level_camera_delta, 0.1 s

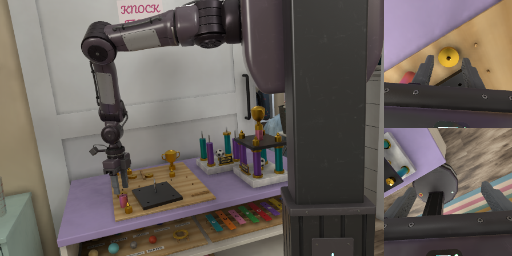R 494 124 1095, 0 100 0, 99 0 -12, 110. L -302 418 1042, 0 100 0, 32 0 95, 47. Base. Camera 459, -2 21 98, 100 9 0

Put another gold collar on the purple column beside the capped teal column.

R500500500500500500500 L500514501500500500500 B500500500
